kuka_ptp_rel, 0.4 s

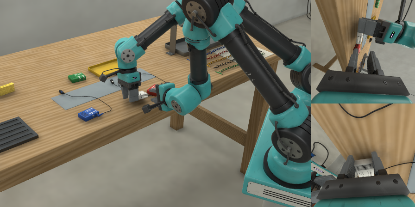R joints -23 57 81 -8 57 -23, 658 24 29, -18 13 -98, 79 -57 -22, 44. L joints -19 40 141 -8 -60 -109, 545 41 76, 77 -54 -34, 28 -20 94, 26. Camera 53 1309 840, 31 -80 -51, -92 -38 4

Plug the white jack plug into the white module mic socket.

R: PTP_REL {A1 -1.90, A2 -1.37, A3 7.51, A4 -13.06, A5 -8.54, A6 11.22}
R: GRIP(29.9)
L: PTP_REL {A1 -0.15, A2 -2.10, A3 1.67, A4 0.12, A5 0.43, A6 0.07}
